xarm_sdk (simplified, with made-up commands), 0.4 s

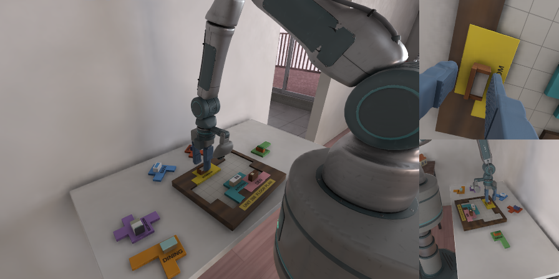R 485 -145 839, 0 0 -100, -97 26 0, 40. Base. Camera 141 442 1331, 43 -77 -48, -87 -49 0
arm.set_servo_cartesian([485.5, -144.6, 839.1, -179.9, 0.2, -104.9])
arm.set_gripper_position(380)
base.move(0.0, 0.0, 0.0)

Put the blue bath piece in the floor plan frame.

arm.set_servo_cartesian([538.5, -130.0, 862.2, -180.1, 0.3, -94.8])
base.move(0.0, -0.3, 0.0)
